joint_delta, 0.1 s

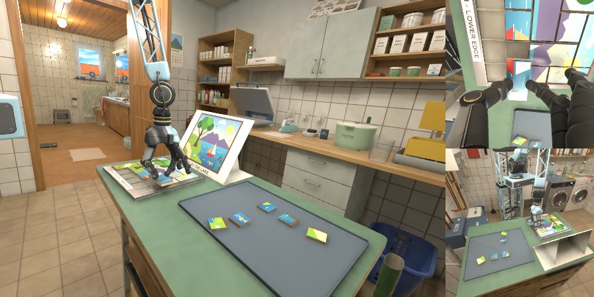R joints 5 40 -11 129 30 13 -27, 530 -118 69, 0 0 -100, 96 -26 0, 24, tips 0 -25 176, 30 95 176, 0 22 178, -30 97 176. Torso joints 622. Base. Camera 30 -651 363, 84 48 -26, 51 -86 8

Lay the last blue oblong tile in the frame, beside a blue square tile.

R478508507502514493510485t500507498i500500500m500488496r500500500 B500500500
